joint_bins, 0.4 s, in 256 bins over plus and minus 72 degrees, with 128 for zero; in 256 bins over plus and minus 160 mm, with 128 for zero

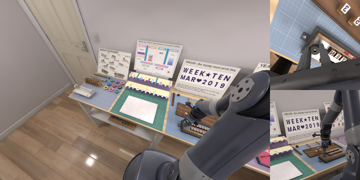R joints 12 29 110 0 40 119, 401 -74 47, 0 0 -100, 75 -66 0, 23. Torso joints 465. Base. Camera 16 181 686, 65 24 -72, 35 -94 0

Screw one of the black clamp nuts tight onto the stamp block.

128 128 128 128 128 199 87 128 128 128 128
